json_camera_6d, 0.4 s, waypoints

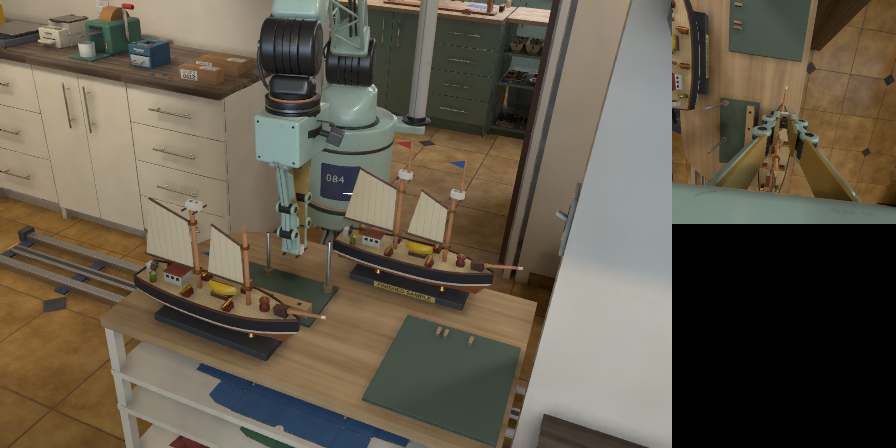R -75 26 1086, -2 88 47, -40 42 -81, 14. Base. Camera 1635, 4 -87 -49
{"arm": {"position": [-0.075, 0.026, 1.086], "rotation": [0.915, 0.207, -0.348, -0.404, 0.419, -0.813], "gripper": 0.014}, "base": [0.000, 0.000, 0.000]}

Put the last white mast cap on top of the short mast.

{"arm": {"position": [-0.139, -0.023, 1.095], "rotation": [0.909, 0.222, -0.354, -0.417, 0.423, -0.804], "gripper": 0.000}, "base": [0.000, 0.000, 0.000]}
